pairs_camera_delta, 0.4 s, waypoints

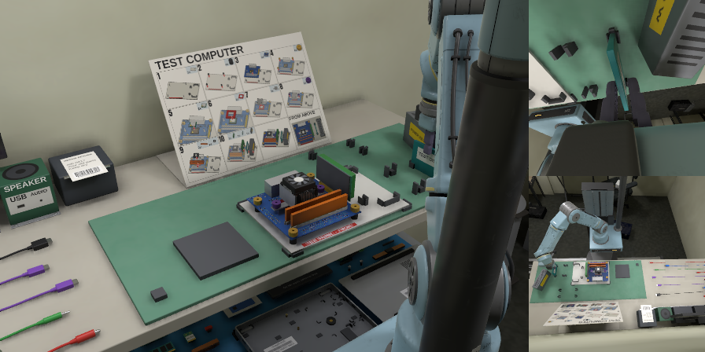R 375 -64 1181, 2 86 51, 85 -28 44, 15. Base. Camera 625, -2 -86 -50

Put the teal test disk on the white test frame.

position x=+1 y=+2 z=+1 | base forward=+0 left=+0 turn_left=+0.0
